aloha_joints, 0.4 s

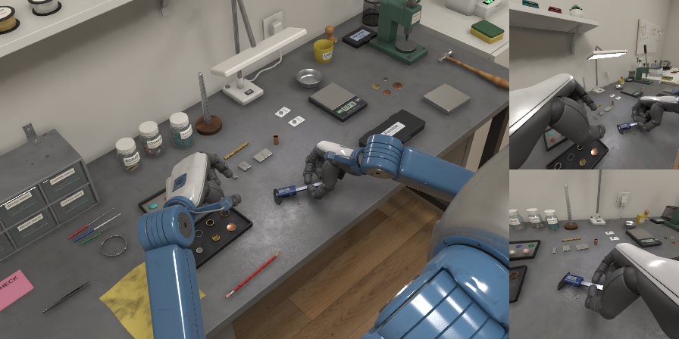R joints 10 24 -31 122 -1 -78 82, 668 -107 18, 28 43 -86, 85 -53 1, 0, tips 25 50 155, 26 78 157, 9 63 90, -14 59 81, -31 59 73. L joints 17 37 -15 118 70 -54 13, 676 127 193, 6 -66 -75, -86 35 -38, 24, tips 21 -34 176, 22 -98 178, 9 -62 106, -14 -57 94, -31 -55 85. Torso joints 450. Camera -69 600 1102, 57 -42 -70, -65 -76 -7
[0.303, 0.646, -0.257, 2.053, 1.230, -0.950, 0.222, 0.18, 0.021, -0.034, 0.176, 0.022, -0.098, 0.178, 0.009, -0.062, 0.106, -0.014, -0.057, 0.094, -0.031, -0.055, 0.085, 0.170, 0.410, -0.542, 2.130, -0.025, -1.363, 1.424, 0.00, 0.025, 0.050, 0.155, 0.026, 0.078, 0.157, 0.009, 0.063, 0.090, -0.014, 0.059, 0.081, -0.031, 0.059, 0.073, 0.450]

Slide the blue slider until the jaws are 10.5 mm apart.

[0.321, 0.569, -0.334, 2.044, 1.110, -0.935, 0.267, 0.18, 0.021, -0.034, 0.176, 0.022, -0.098, 0.178, 0.009, -0.062, 0.106, -0.014, -0.057, 0.094, -0.030, -0.055, 0.085, 0.191, 0.452, -0.571, 2.208, -0.070, -1.312, 1.385, 0.00, 0.025, 0.057, 0.152, 0.027, 0.072, 0.154, 0.009, 0.063, 0.089, -0.014, 0.060, 0.079, -0.030, 0.059, 0.072, 0.450]
